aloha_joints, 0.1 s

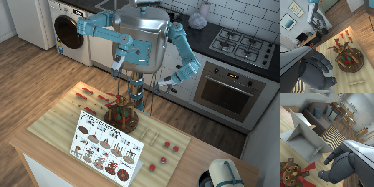R joints 108 14 -94 98 -111 94 -82, 483 -30 1299, 0 0 -100, 96 -29 0, 9, tips 15 29 124, 16 64 125, 6 43 74. L joints 77 31 -34 59 87 -106 -59, 535 253 1299, 0 0 -100, -9 100 0, 21, tips 16 -29 125, 24 -64 125, 7 -65 126. Torso joints 508. Base. Camera 1540 286 2264, -70 -11 -70, -23 97 8
[1.346, 0.537, -0.599, 1.025, 1.512, -1.851, -1.036, 0.21, 0.016, -0.029, 0.125, 0.024, -0.064, 0.125, 0.007, -0.065, 0.126, 1.884, 0.249, -1.633, 1.702, -1.930, 1.646, -1.424, 0.10, 0.015, 0.029, 0.124, 0.016, 0.064, 0.125, 0.006, 0.043, 0.074, 0.508, 0.000, 0.000, 0.000]

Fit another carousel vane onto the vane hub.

[1.354, 0.530, -0.604, 0.998, 1.508, -1.849, -1.052, 0.21, 0.016, -0.028, 0.124, 0.024, -0.064, 0.125, 0.007, -0.065, 0.126, 1.881, 0.243, -1.634, 1.685, -1.931, 1.641, -1.434, 0.10, 0.015, 0.029, 0.124, 0.015, 0.065, 0.125, 0.006, 0.043, 0.074, 0.508, 0.004, 0.002, -0.001]
